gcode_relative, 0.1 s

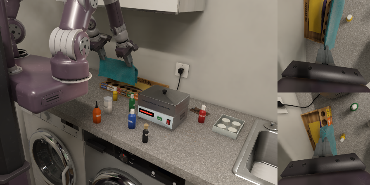R 533 -82 228, 45 -1 -89, -89 0 -45, 4. L 533 110 229, 45 -1 -90, -89 1 -45, 5. Base. Camera -423 -793 579, 76 51 -40, 57 -82 5

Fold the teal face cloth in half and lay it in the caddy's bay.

T1 G91 G1 X6.5 Y-0.4 Z-1.1 A-0.2 B-0.5 C0.0 S0.0
T2 G91 G1 X5.0 Y-0.7 Z-1.6 A-0.1 B-0.6 C0.0 S0.0
